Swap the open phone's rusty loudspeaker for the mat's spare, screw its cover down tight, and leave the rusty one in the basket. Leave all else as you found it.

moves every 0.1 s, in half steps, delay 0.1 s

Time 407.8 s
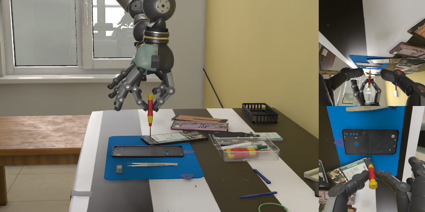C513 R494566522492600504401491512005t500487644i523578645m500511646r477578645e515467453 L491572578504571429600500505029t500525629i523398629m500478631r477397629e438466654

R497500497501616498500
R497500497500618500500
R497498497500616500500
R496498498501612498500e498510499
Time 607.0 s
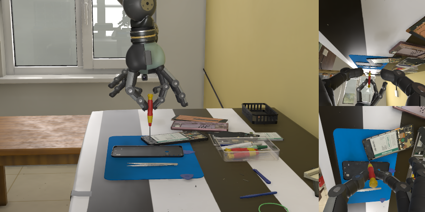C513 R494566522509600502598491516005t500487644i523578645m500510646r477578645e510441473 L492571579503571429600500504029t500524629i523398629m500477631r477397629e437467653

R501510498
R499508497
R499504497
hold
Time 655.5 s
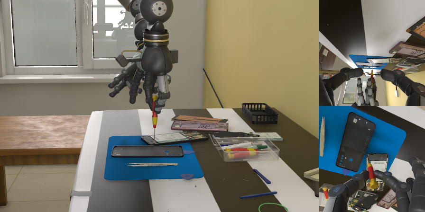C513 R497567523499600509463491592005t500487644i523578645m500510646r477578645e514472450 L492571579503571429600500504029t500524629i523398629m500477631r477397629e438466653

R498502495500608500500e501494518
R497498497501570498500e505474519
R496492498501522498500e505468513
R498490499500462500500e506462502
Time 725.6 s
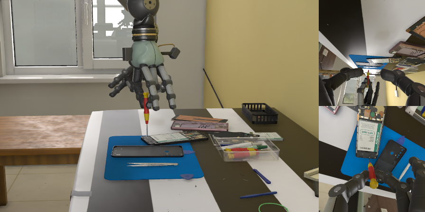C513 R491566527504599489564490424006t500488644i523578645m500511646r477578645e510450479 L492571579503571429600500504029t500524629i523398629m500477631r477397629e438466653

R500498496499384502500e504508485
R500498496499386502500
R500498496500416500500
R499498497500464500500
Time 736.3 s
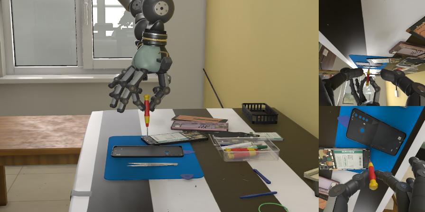C513 R492568528488599500407489464005t500488644i523578645m500511646r477578645e513469461 L492571578503571429600500504029t500524629i523398629m500477631r477397629e438466653

R498504495501616498500
R498504495500618500500
R498504495502618501500e496530474
R499504493500618500500
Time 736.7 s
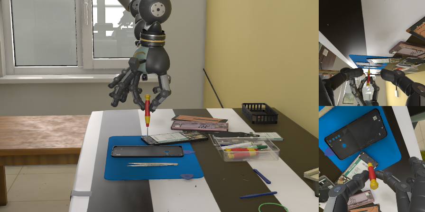C513 R493568527493599509412490547005t500488644i523578645m500511646r477578645e513473454 L492571579503571429600500504029t500524629i523398629m500477631r477397629e438466653

R496504494500618500500
R495504496501616498500
R496504494501612498500e498504514
R495504496503604499500e501490524
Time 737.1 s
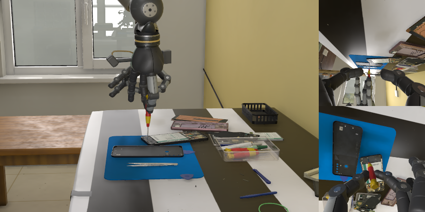C513 R493568527502599511479490597005t500488644i523578645m500511646r477578645e512479452 L492571579503571429600500504029t500524629i523398629m500477631r477397629e438466653

R497500497501570498500
R497494497500528500500e503488508
R499492497500468500500
R500490500499416502500e507470488
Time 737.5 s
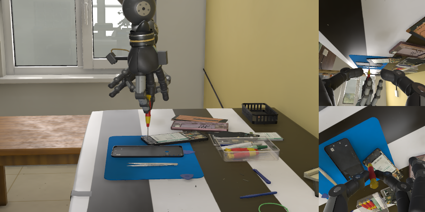C513 R493567526508599509529489595006t500488644i523578645m500511646r477578645e513476455 L492571579503571429600500504029t500524629i523398629m500477631r477397629e438466653

R500494500499390502500e506472485
R500496500500386500500
R499498502500384500500e504474502
R499498502499386502500
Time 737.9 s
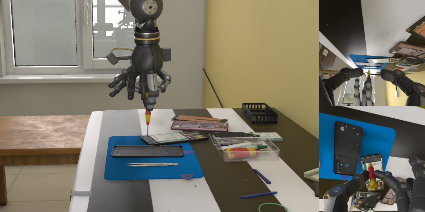C513 R493566527499599511449490585006t500488644i523578645m500511646r477578645e514469453 L492571578503571429600500504029t500524629i523398629m500477631r477397629e438466653

R497498501499384502500e503464523
R497498501500386500500
R497498501500384500500
R496498500499386502500
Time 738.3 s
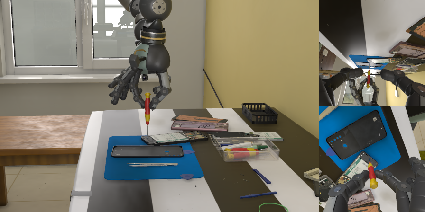C513 R493566527491599507404490527006t500488644i523578645m500511646r477578645e514463457 L492571579503571429600500504029t500524629i523398629m500477631r477397629e438466653

R496498500499384502500e495462552
R496498498500384500500
R496498498500386500500
R495498496499384502500
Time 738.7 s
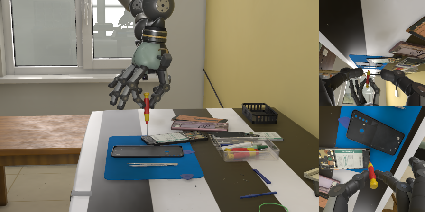C513 R492566527489599498417489445006t500488644i523578645m500511646r477578645e513455467 L492571579503571429600500504029t500524629i523398629m500477631r477397629e438466653

R496498498499384502500e480460557
R497498497500386500500e484476543
R495498496500384500500e492504523
R495498496500386500500e496514514
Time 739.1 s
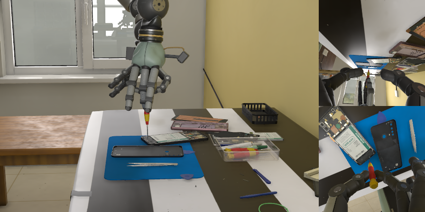C513 R492566527494599489489489401006t500488644i523578645m500511646r477578645e510448478 L492571579503571429600500504029t500524629i523398629m500477631r477397629e438466653

R498500495499386502500e499504508
R498498495499384502500e498510504
R498498495500384500500e502510494
R500498496500386500500e506514485
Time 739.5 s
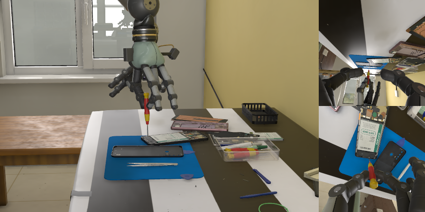C513 R491566526505599489576489436006t500488644i523578645m500511646r477578645e510451479 L492571579503571429600500504029t500524629i523398629m500477631r477397629e438466653

R500498496500386500500
R500500496497388501500e500484496
R501498498498424499500
R499498497500470500500
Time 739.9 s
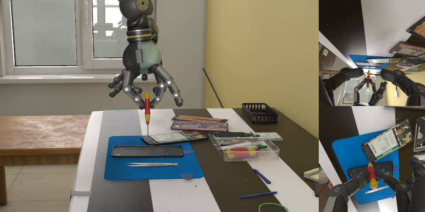C513 R492566526511599496599489504006t500488644i523578645m500511646r477578645e510449477 L492571578503571429600500504029t500524629i523398629m500477631r477397629e438466653

hold
hold
R497506497500500500500
R497510497
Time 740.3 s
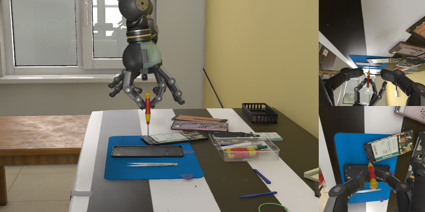C513 R492566526512599497598489517006t500488644i523578645m500511646r477578645e510449477 L492571579503571429600500504029t500524629i523398629m500477631r477397629e438466653

R497510497
R499508497
R499506497
hold
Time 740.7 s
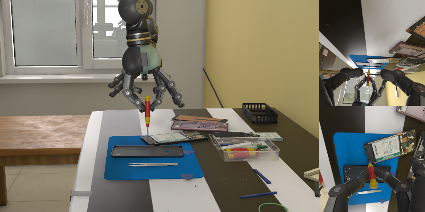C513 R492568526512599497598489518005t500488644i523578645m500511646r477578645e510450477 L492571579503571429600500504029t500524629i523398629m500477631r477397629e438466653

hold
R496504498500548500500
R496504500502596501500
R496504500502614501500
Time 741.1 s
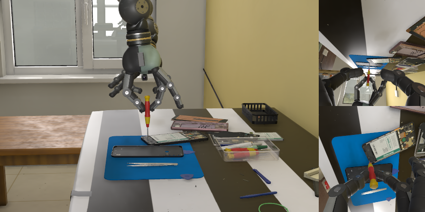C513 R492568526511599495599489494005t500488644i523578645m500511646r477578645e510451477 L492571579503571429600500504029t500524629i523398629m500477631r477397629e438466653

R496504500501618498500
R496504500501618498500
R496504500500618500500
R499504502500616500500e501514492
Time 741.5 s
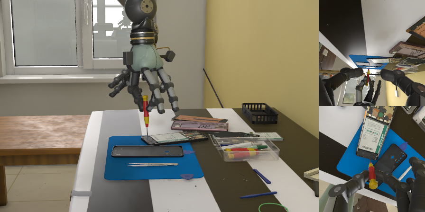C513 R491568526503599489560489421005t500488644i523578645m500511646r477578645e511459476 L492571579503571429600500504029t500524629i523398629m500477631r477397629e438466653

R499504502500616500500
R502504501501616498500e504510485
R500504500501616498500e506512476
R501504498501618498500
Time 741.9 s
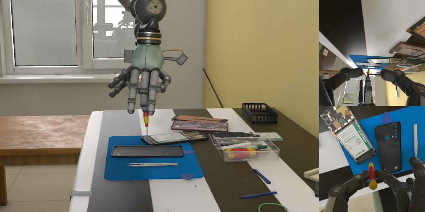C513 R491568527494599490479489403005t500488644i523578645m500511646r477578645e512462472 L492571578503571429600500504029t500524629i523398629m500477631r477397629e438466653

R502504496502618501500
R502504494502616501500e507518459
R502504496501618498500e505508463
R500504496501616498500
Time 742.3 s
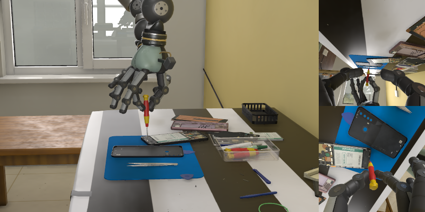C513 R492568528488599499412489453005t500488644i523578645m500511646r477578645e513466464 L492571578503571429600500504029t500524629i523398629m500477631r477397629e438466653

R500504496500616500500
R501504494500616500500
R501504494502618501500e496532470
R499504493502618501500
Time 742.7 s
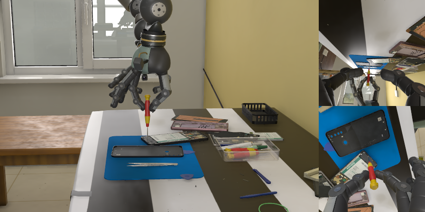C513 R493568527493599509412489547005t500488644i523578645m500511646r477578645e513473453 L492571579503571429600500504029t500524629i523398629m500477631r477397629e438466653

R496504494500616500500
R496504494500612500500
R498504495501608498500e496516505
R496504494501608498500e500498515
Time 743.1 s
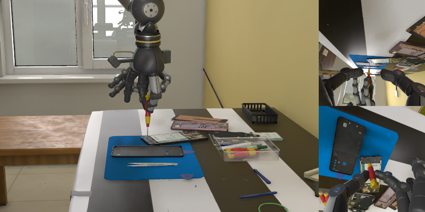C513 R493568527501599512466489594005t500488644i523578645m500511646r477578645e512478451 L492571579503571429600500504029t500524629i523398629m500477631r477397629e438466653

R496504494500604500500e499498522
R495502496500580500500e503490519
R497496497500536500500e505478513
R499492497500480500500e510450507
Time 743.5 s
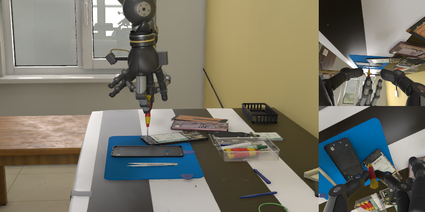C513 R493567526507599509528489595005t500488644i523578645m500511646r477578645e512477455 L492571579503571429600500504029t500524629i523398629m500477631r477397629e438466653

R501492498500426500500e511438500
R500492500500394500500e507454494
R499496502499386502500e504468495
R500498500499384502500e502484494
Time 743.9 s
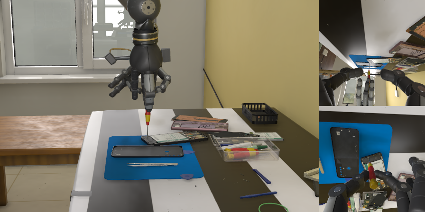C513 R493566527502599511473490596006t500488644i523578645m500511646r477578645e514467455 L492571579503571429600500504029t500524629i523398629m500477631r477397629e438466653

R499498502500386500500
R497498501500390500500
R497498501500388500500
R497498501499384502500e498464540
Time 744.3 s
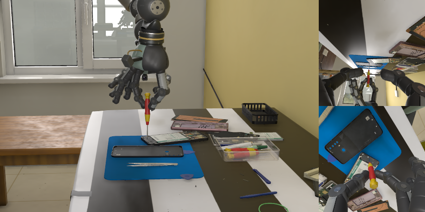C513 R493566527493599509410490543006t500488644i523578645m500511646r477578645e515462456 L492571578503571429600500504029t500524629i523398629m500477631r477397629e438466653

R496498500499384502500
R497498501500384500500
R496498498500386500500e488464554
R496498498500386500500
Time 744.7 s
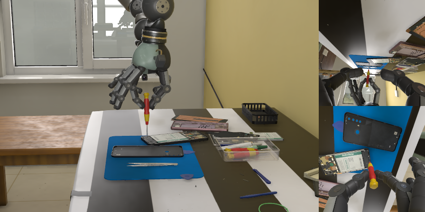C513 R492566527488599500409489459006t500488644i523578645m500511646r477578645e514455465 L492571579503571429600500504029t500524629i523398629m500477631r477397629e438466653

R497498497500386500500
R497498497500386500500e486478544
R495498496499384502500e492502529
R495498496499386502500e493514521
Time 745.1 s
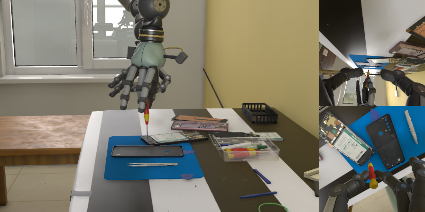C513 R492566527493599491472489405006t500488644i523578645m500511646r477578645e510448476 L492571579503571429600500504029t500524629i523398629m500477631r477397629e438466653

R495500496500386500500e496512515
R498498495500384500500e498506510
R497496497500384500500e501508503
R498500495498386499500e503512497
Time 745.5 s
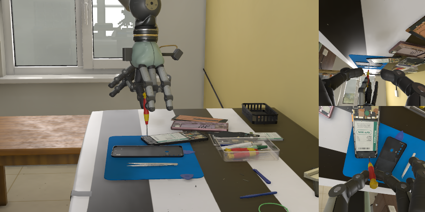C513 R492566526502599489554490417006t500488644i523578645m500511646r477578645e510449479 L492571579503571429600500504029t500524629i523398629m500477631r477397629e438465653

R498500495498384499500e503518493
R502498496499386502500
R500498496499386502500
R502496496500410500500
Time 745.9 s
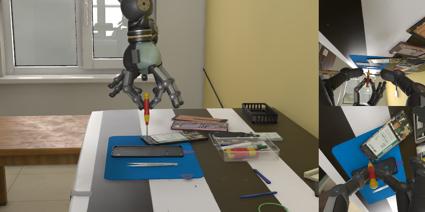C513 R492566526510599494599490487006t500488644i523578645m500511646r477578645e510451478 L492571579503571429600500504029t500524629i523398629m500477631r477397629e438466653

R499500497500456500500
hold
hold
hold
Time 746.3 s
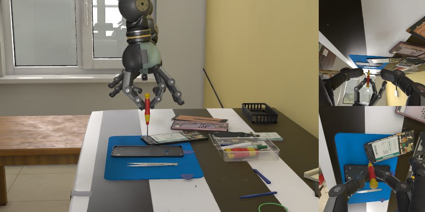C513 R492566526511599497598489517006t500488644i523578645m500511646r477578645e510447478 L492571579503571429600500504029t500524629i523398629m500477631r477397629e438466653

R499502497500500500500
R500506496
R499508497
R499508497
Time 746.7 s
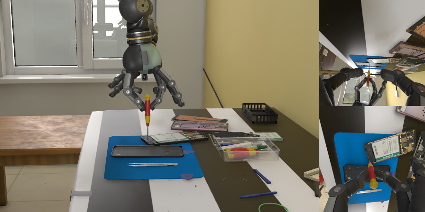C513 R492567526511599497598490517006t500488644i523578645m500511646r477578645e510448478 L492571579503571429600500504029t500524629i523398629m500477631r477397629e438466653

hold
hold
hold
R496502498500538500500
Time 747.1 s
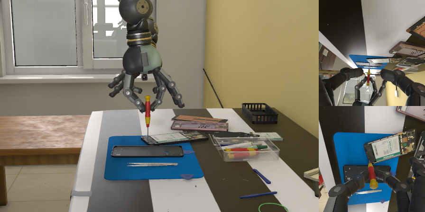C513 R492568526511599497598489517005t500488644i523578645m500511646r477578645e510448478 L492571579503571429600500504029t500524629i523398629m500477631r477397629e438466653

R496502500501576498500
R496502500501590498500
R494502499500592500500
R496502500500592500500
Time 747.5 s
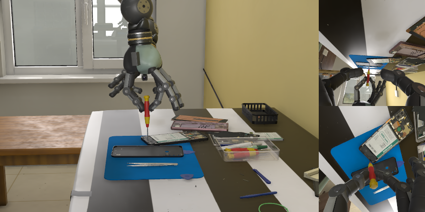C513 R491568526507599491590489458005t500488644i523578645m500511646r477578645e510454477 L492571579503571429600500504029t500524629i523398629m500477631r477397629e438466653

R496502500501590498500
R497502501501592498500
R497502501502586501500
R498496499502554501500
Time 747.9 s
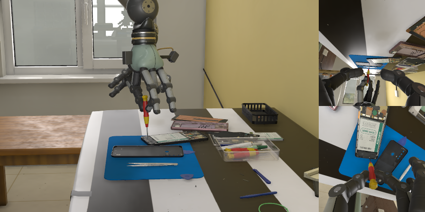C513 R491568527501599488552489415005t500488644i523578645m500511646r477578645e511459476 L492571579503571429600500504029t500524629i523398629m500477631r477397629e438466653

R497492497500514500500e500490504
R497490497500466500500
R499490497500430500500
R500492496498412499500
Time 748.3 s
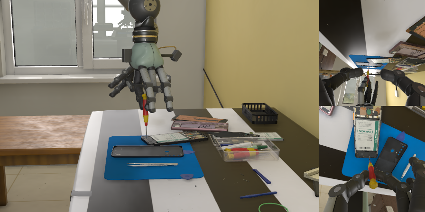C513 R491566526501599489555490417006t500488644i523578645m500511646r477578645e511458475 L492571579503571429600500504029t500524629i523398629m500477631r477397629e438466653

R500496496497410501500
R500498496499410502500
R502498496499412502500
R502498496500412500500
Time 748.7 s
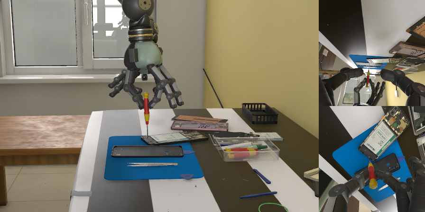C513 R492566526508599491595490469006t500488644i523578645m500511646r477578645e510451478 L492571579503571429600500504029t500524629i523398629m500477631r477397629e438466653

R501498498500416500500
R499498497500448500500
hold
R499498497500498500500
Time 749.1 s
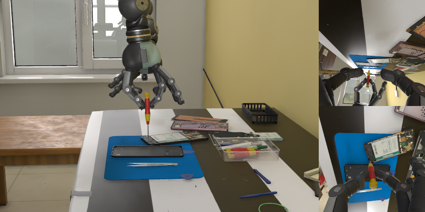C513 R492566526512599496598489517006t500488644i523578645m500511646r477578645e509446479 L492571579503571429600500504029t500524629i523398629m500477631r477397629e438466653

hold
R500498500500508500500
R507498505500548500500
R512496512500588500500
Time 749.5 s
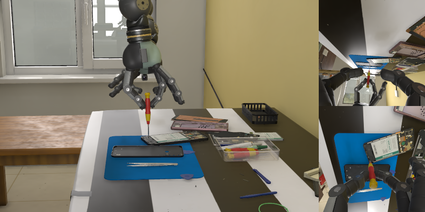C513 R492566526511599495599489511006t500488644i523578645m500511646r477578645e509446478 L492571579503571429600500504029t500524629i523398629m500477631r477397629e438466653

R519496517500608500500
R526496520500610500500
R531498524502612501500
R534498523503610499500
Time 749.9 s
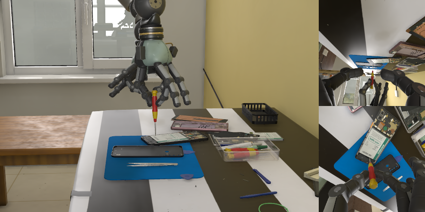C513 R498565531502599489569491429006t500488644i523578645m500511646r477578645e510455478 L492571579503571429600500504029t500524629i523398629m500477631r477397629e438466653

R536498522501610498500
R537498525501610498500e498516506
R539500525503612499500e500514504
R537502525503610499500e500520496
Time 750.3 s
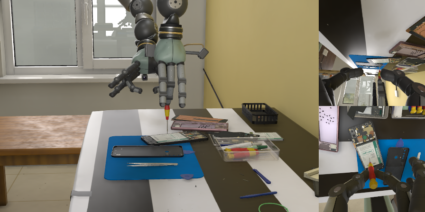C513 R507565537493599491493491401006t500488644i523578645m500511646r477578645e510460478 L492571579503571429600500504029t500524629i523398629m500477631r477397629e438466653

R533502519503610499500e502514494
R532500518503612499500
R527502514503610499500
R518504508501602498500e503520482
